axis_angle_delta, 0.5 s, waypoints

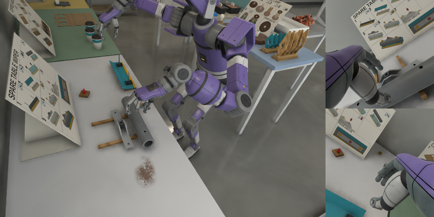R 502 -269 972, 0 0 -100, 95 -30 0, 37, tips 15 21 124, 24 73 125, 6 72 125, -10 40 66. L 639 162 870, 28 -8 -96, -92 26 -29, 57, tips 15 -11 124, 24 -83 126, 6 -83 126, -10 -40 66. Base. Camera 1017 644 1428, -55 -51 -66, -74 66 11

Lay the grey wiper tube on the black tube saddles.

right position: 0.0 0.0 0.0; gripper: 3.7; thumb: 0.0 0.0 0.0; index: 0.0 0.0 0.0; middle: 0.0 0.0 0.0; ring: 0.0 0.0 0.0
left position: 0.0 0.0 -4.7; rotation: 0.62 -0.78 -0.04 0.5; gripper: 5.7; thumb: 0.0 0.0 0.0; index: 0.0 0.0 0.0; ring: 0.0 0.1 -0.1
base: 0.0 0.0 0.0
